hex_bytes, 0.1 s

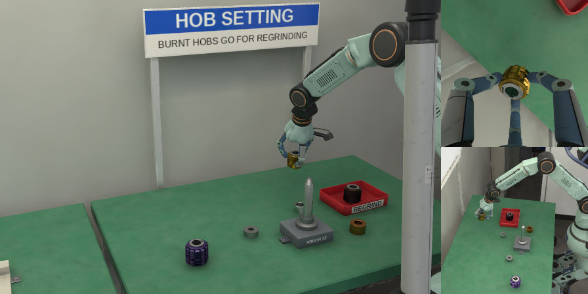R 241 593 1503, -2 93 38, -78 22 -58, 46, tips 0 -32 145, 27 17 146, -25 16 146. Camera 701, 0 35 94, 100 0 0

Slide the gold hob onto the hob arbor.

87885B75083C86E8C6C7B800800800800800800800800800
